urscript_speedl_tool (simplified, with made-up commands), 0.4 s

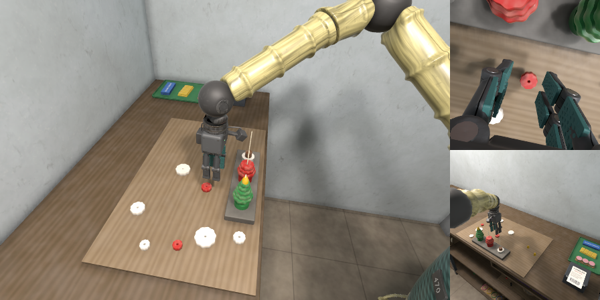R -7 515 536, 0 100 0, -24 0 -97, 43. Camera 607, 3 64 77, 100 -5 0

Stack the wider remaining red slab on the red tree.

speedl(in_tool([-0.036, 0.026, 0.069, 0.00, 0.01, 0.08]), a=5)
rq_move(157)
